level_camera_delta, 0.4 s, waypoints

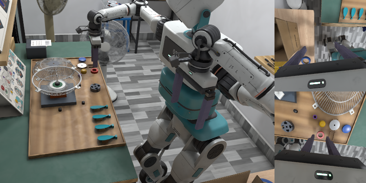R -156 791 1358, 1 100 0, -27 0 96, 52. L 218 558 697, 0 100 0, -45 0 89, 128. Base. Camera 865, 6 58 81, 99 -10 0

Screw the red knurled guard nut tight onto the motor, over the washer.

R501546501501499501500 L500500500 B500500500
